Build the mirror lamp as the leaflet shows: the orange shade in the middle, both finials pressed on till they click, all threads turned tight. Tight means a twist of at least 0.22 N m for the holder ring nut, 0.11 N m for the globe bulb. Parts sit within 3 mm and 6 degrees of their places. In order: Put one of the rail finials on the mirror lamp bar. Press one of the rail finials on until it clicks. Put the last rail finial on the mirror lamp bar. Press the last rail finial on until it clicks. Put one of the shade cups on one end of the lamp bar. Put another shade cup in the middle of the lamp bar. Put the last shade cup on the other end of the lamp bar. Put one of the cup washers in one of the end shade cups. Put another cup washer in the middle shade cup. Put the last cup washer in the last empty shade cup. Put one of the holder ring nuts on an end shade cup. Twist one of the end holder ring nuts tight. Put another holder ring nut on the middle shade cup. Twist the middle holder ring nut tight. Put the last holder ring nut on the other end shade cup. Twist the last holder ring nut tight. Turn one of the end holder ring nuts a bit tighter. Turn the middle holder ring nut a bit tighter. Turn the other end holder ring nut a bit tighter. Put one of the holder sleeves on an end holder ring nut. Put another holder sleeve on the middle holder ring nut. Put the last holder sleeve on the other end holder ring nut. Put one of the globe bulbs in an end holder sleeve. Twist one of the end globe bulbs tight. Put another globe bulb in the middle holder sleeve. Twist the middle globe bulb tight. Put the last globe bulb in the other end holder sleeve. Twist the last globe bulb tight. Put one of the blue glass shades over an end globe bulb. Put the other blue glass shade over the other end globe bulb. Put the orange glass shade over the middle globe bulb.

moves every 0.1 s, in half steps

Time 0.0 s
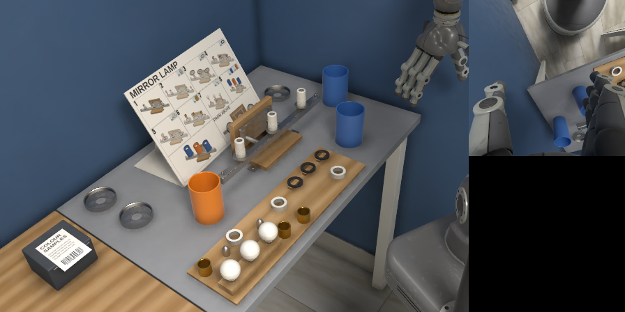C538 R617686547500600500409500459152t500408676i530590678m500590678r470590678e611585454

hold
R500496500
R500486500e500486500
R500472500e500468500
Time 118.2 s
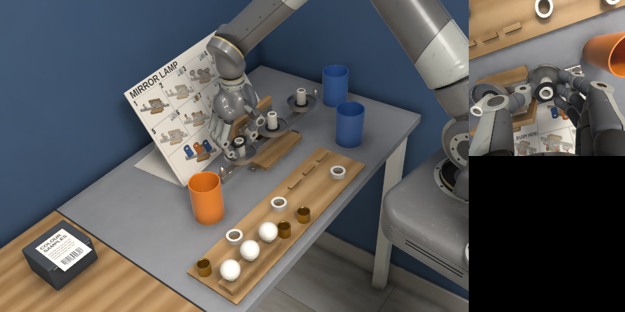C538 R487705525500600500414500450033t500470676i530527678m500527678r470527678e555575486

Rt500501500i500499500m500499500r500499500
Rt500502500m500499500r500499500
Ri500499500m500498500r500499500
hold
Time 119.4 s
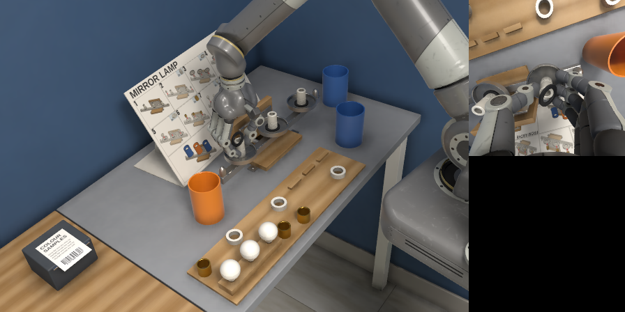C538 R487705525500600500414500450027t500475676i530524678m500525679r470523678e555575486

hold
Rt500500499m500498499r500501500
Rt500500499
hold
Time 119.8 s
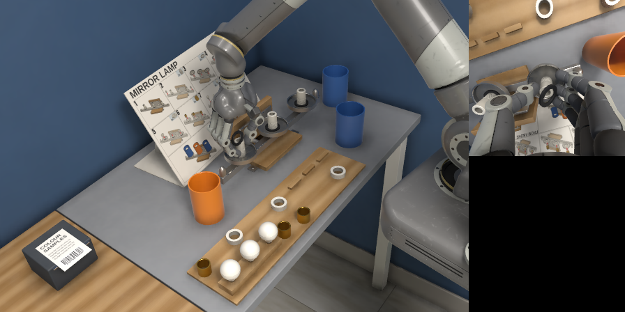C538 R487704525500600500414500450026t500474676i530524678m500524678r470523678e555575486

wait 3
Rt500498500
hold
Rt500498500
Rt500498500
Rt500498500
Rt500498500
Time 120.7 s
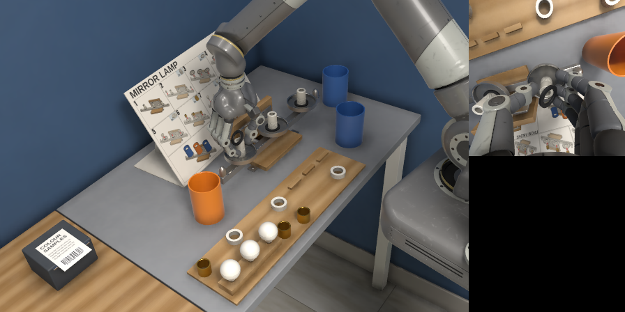C538 R487704525500600500414500450028t500472676i530524678m500523678r470524678e555575486

Rt500497500
hold
Rt500497500
Rt500497500
hold
Rt500497500
Rt500497500
R499502499
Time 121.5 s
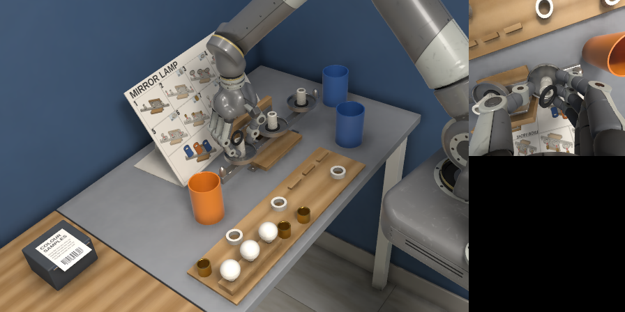C538 R487704525500600500414500450035t500465676i530524678m500523678r470524678e555575486

R497506497t500497500
hold
Rt500497500
R500502500t500497500
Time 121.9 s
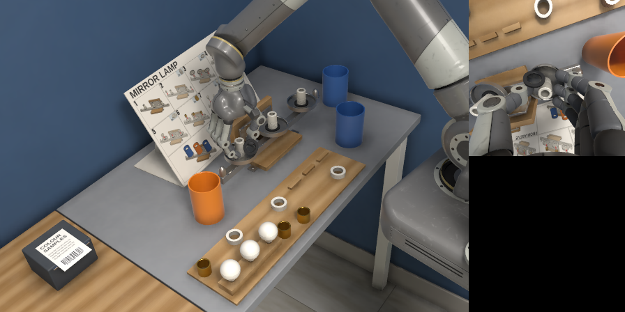C538 R487705525500600500414500450037t500463676i530524678m500523678r470524678e554575486

R500504500
R500506500t500497500
R500506500
Rt500497500
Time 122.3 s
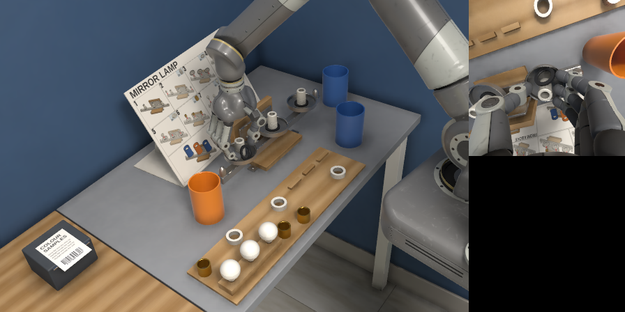C538 R487707525500600500414500450040t500460676i530524678m500523678r470524678e554576486

hold
hold
hold
Rt500503500i500513500m500514500r500513500
hold
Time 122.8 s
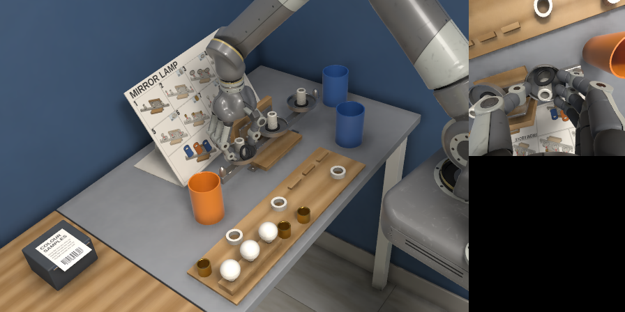C538 R487707525500600500414500450047t500459676i530530678m500529678r470530678e554576486

hold
Ri500504500
hold
hold
R504502496500488500500
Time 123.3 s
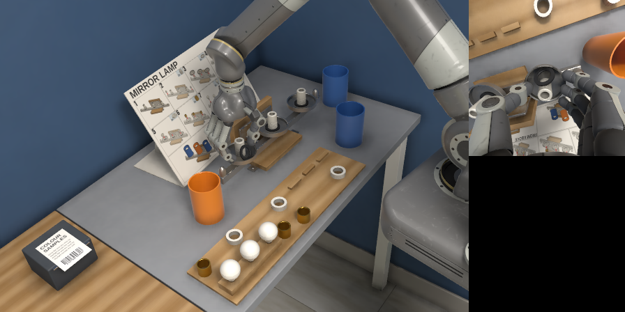C538 R487707525500600500414500450053t500461676i530536678m500537678r470537678e554576486

R509502492500476500500
R512500489500468500500
R513500488500462500500
R513500488500464500500
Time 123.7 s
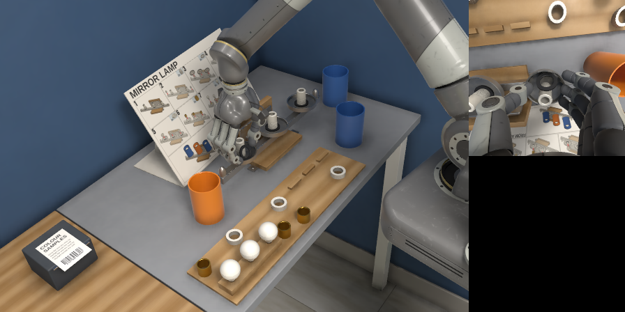C538 R489707523500600500428500431053t500461676i530536678m500537678r470537678e556575487

R512500489499468499500
R507500493499478499500
R504502496500488500500
R502502496499494501500
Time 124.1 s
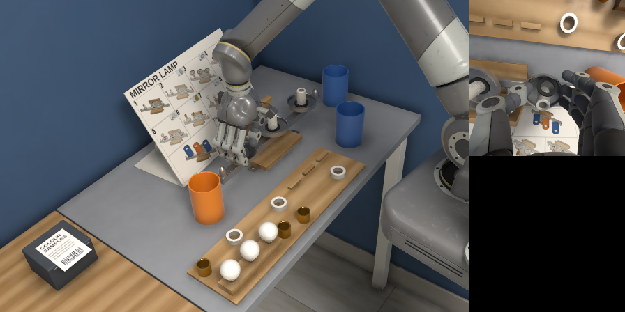C538 R491707521500600500441500419053t500461676i530536678m500537678r470537678e558574487

hold
R500500500
hold
hold
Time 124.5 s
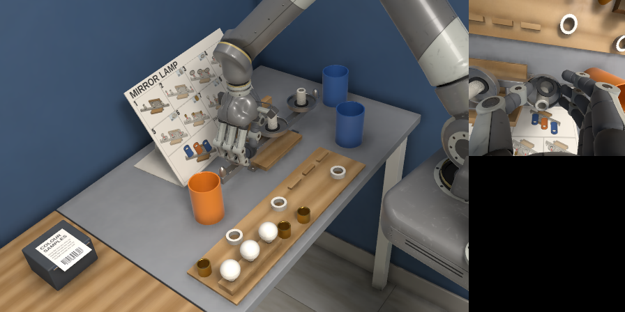C538 R491707521500600499442499418053t500461676i530536678m500537678r470537678e559574488

hold
Rt500501500
hold
hold
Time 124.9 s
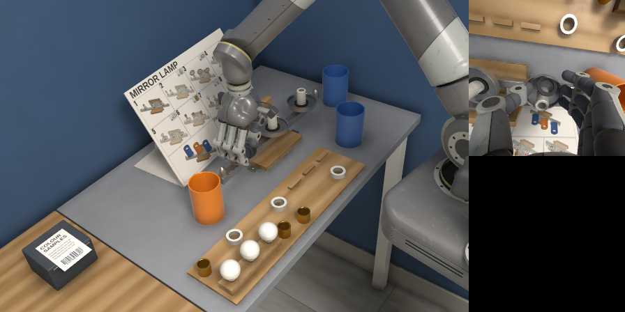C538 R491707521500600499442499418052t500461676i530536678m500537678r470537678e559574488

hold
R500500500500510500500
R500500500500520500500
R500500500500524500500
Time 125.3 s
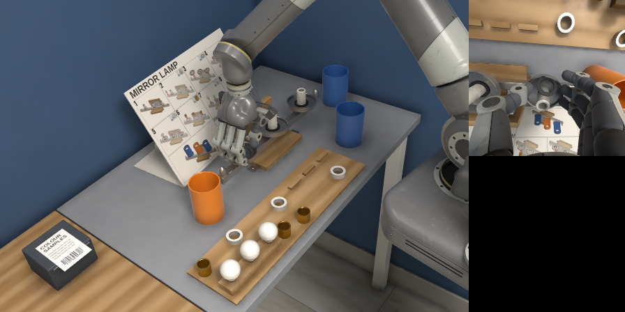C538 R491707521500600499438499422052t500462676i530536678m500537678r470537678e558574487

R500500500500524500500
R500500500500520500500
R500500500500512500500
hold
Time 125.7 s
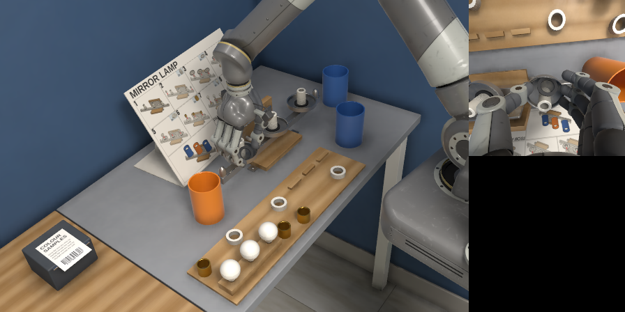C538 R491707520500600499426499433052t500462676i530536678m500537678r470537678e557574486

hold
hold
R500500500500502500500t500499499
R500500500500506500500
R500500500500512500500t500499500
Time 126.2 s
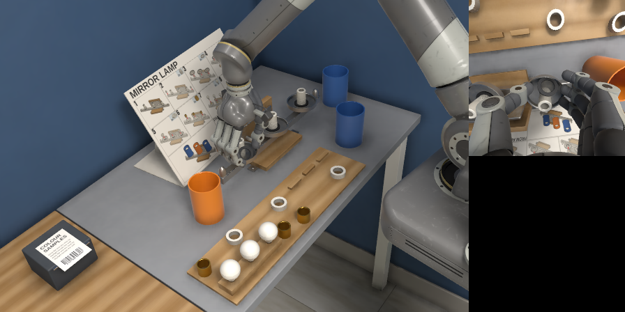C538 R491707521500600499424499434052t500462676i530536678m500537678r470537678e557573486

R499500499500516500500
R499498499500518500500
R497498500500518500500
R500500500500512500500
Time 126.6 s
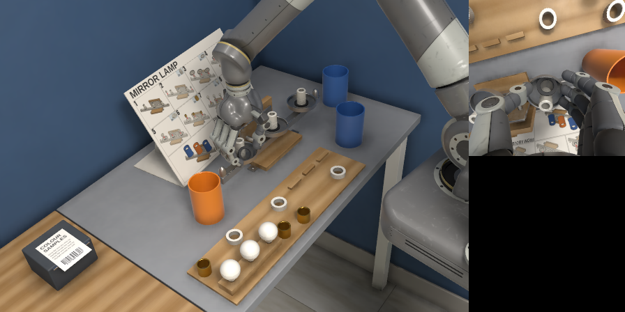C538 R490707520500600499416499446053t500461676i530536678m500537678r470537678e556573485

hold
R500500500
hold
Rt500504500i500496500m500496500r500496500
Rt500511500i500490500m500489500r500489500
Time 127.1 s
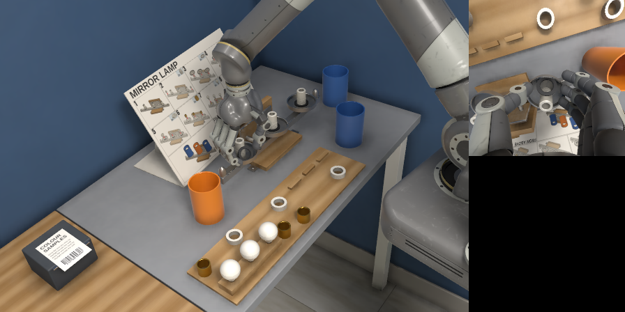C538 R490707520500600499415499447052t500461676i530536678m500536678r470536678e556573485

Rt500503500i500499500m500499500r500499500
Rt500502500i500499500m500499500r500498500
Rt500505500i500496500m500496500r500496500
Rt500505500i500496500m500495500r500495500
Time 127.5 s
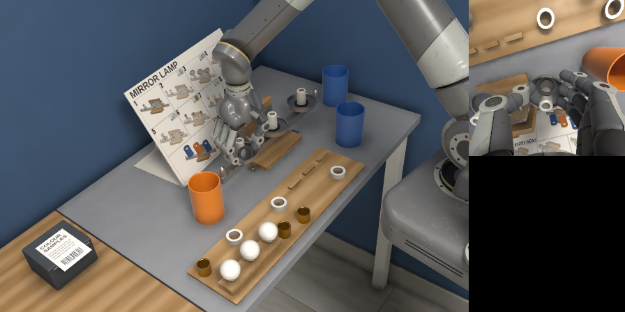C538 R490707520500600499415499447041t500467676i530531678m500531678r470530678e556573485

Rt500505500i500496500r500495500
Rt500501500i500501500m500499500r500501500
Rt500502499i500501500m500498499r500501500
Rr500501500
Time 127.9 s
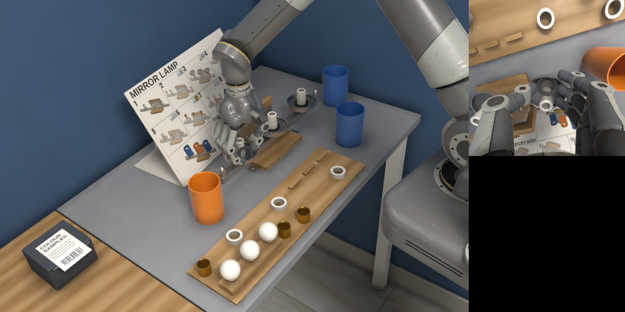C538 R490707520500600499415499447038t500469676i530528678m500530678r470527678e556573485

R500498500t500504499i500498500m500496499r500498500
R500490500
R500482500
R500476500
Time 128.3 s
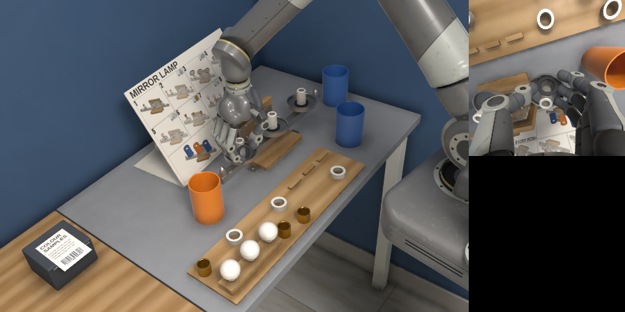C538 R490705520500600499415499447037t500470676i530527678m500530678r470526678e557572484

R501474501
R500474503
R497474506
R494476511
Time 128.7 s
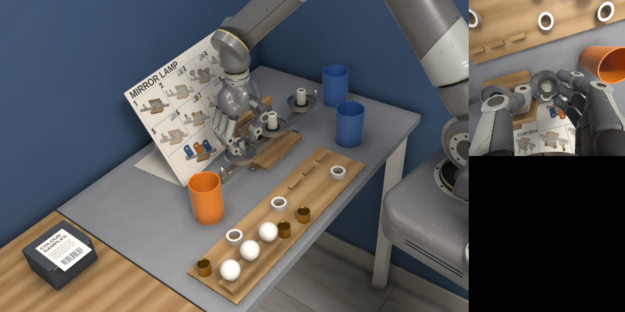C538 R490699521500600500415499447037t500470676i530527678m500530678r470526678e559570482

R490480518
R487482521
R488484520
R491488514
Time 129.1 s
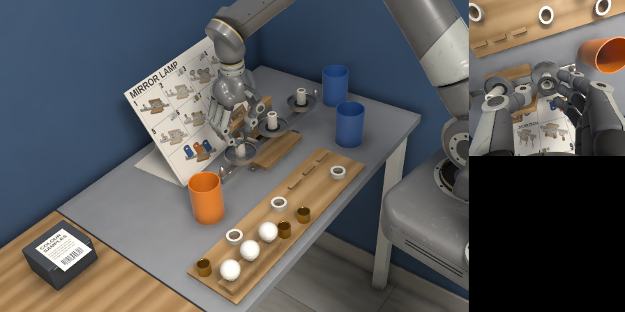C538 R487695525500600499415499447037t500470676i530527678m500530678r470526678e559571483

R494492508
hold
hold
R501500501
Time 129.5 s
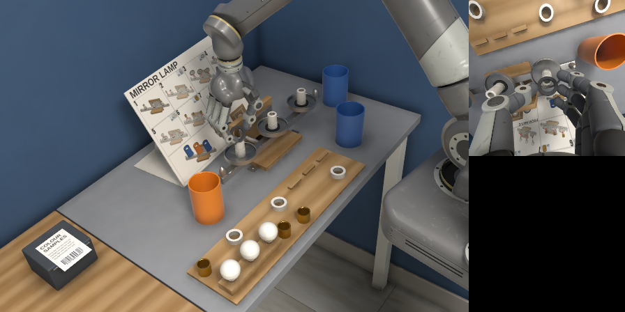C538 R487694526500600499415499447037t500470676i530527678m500530678r470526678e558572484

hold
hold
hold
R503502497
R506504494
